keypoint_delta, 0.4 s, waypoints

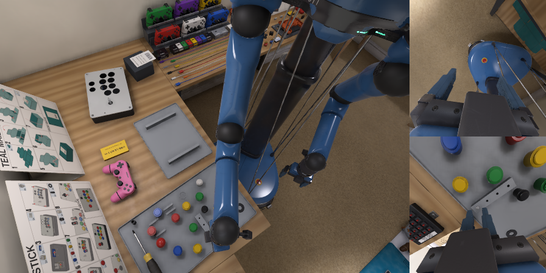R 111 892 66, -1 100 0, -17 0 99, 21. L 506 1024 336, 0 100 0, -89 0 45, 94. Base. Camera 1734, 7 88 47, 100 -8 0

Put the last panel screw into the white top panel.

R500532500500500499498500499 L500500500 B500500500
